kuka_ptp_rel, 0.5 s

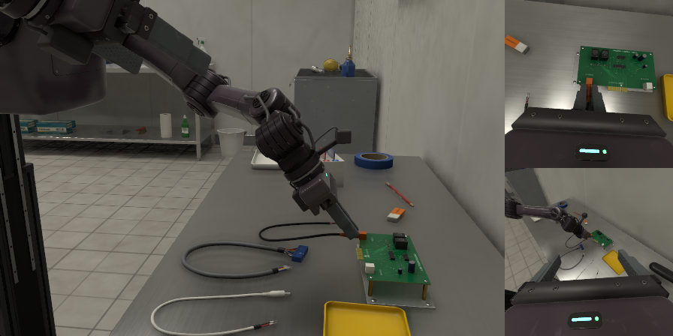R joints -37 74 66 112 -72 37 -123, 445 -348 1174, 49 71 -50, 84 -54 4, 110. L joints 52 4 -62 65 -34 -66 -85, 655 -39 869, 61 4 -79, 7 -100 0, 9. Torso joints 745. Camera 640 -813 1201, -20 94 -28, 98 20 0

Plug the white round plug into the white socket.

R: PTP_REL {A1 0.02, A2 0.06, A3 -0.05, A4 0.01, A5 0.08, A6 -0.02, A7 0.06}
L: GRIP(31.8)
